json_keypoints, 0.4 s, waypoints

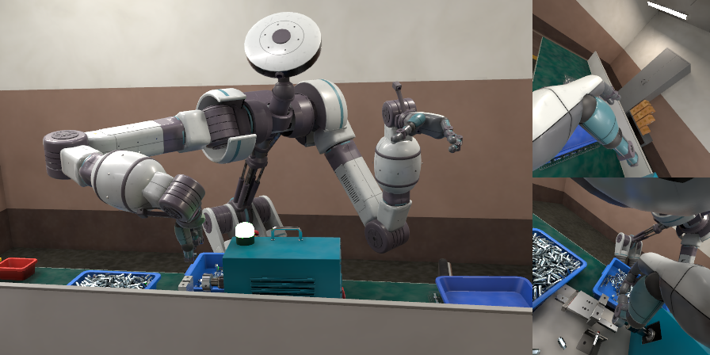R 388 -482 154, -11 9 -99, -77 62 15, 0, tips 24 46 133, 28 70 135, 8 56 78. L 680 61 427, 49 -84 -24, -86 -51 4, 119, tips 21 13 152, 30 -130 154, 6 -130 154. Camera 1687 -1104 720, -81 54 -25, 56 83 -4
{"right": {"points": [401.8, -493.0, 272.6, 395.9, -488.3, 152.5, 380.5, -475.9, 155.4], "thumb": [24.3, 46.3, 132.8], "index": [27.5, 69.7, 135.1], "middle": [8.4, 55.7, 78.2]}, "left": {"points": [621.2, 161.7, 455.6, 620.3, 25.4, 430.0, 739.6, 96.5, 424.5], "thumb": [21.4, 13.5, 151.9], "index": [29.9, -129.6, 153.6], "middle": [5.8, -130.1, 154.5]}}

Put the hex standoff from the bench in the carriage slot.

{"right": {"points": [403.6, -509.4, 242.1, 397.8, -503.6, 121.9, 383.3, -489.5, 125.0], "thumb": [24.5, 51.1, 130.7], "index": [28.2, 65.1, 132.3], "middle": [8.4, 55.7, 78.1]}, "left": {"points": [621.3, 161.9, 455.5, 620.5, 25.6, 430.0, 739.7, 96.8, 424.4]}}
